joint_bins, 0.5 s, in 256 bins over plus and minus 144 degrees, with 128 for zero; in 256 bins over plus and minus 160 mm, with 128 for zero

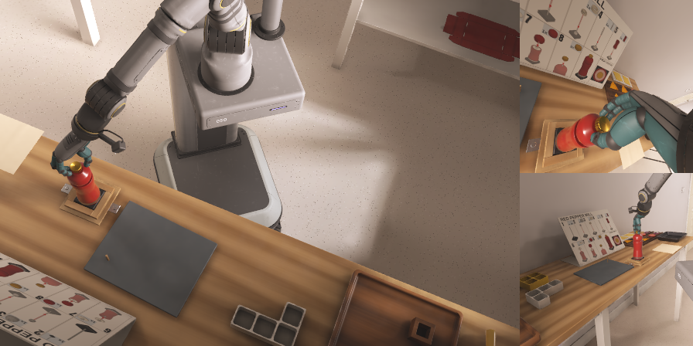R joints 20 17 -42 115 -10 19 33, 275 -406 171, 0 1 -100, 14 -99 -1, 29, tips 13 18 104, 20 60 105, 6 60 106. Torso joints 574. Base. Camera 918 -269 1265, -42 21 -88, 29 95 8

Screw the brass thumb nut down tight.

170 129 164 124 167 138 53 91 128 128 128 128 128 128 128 128 128 128 128 128 128
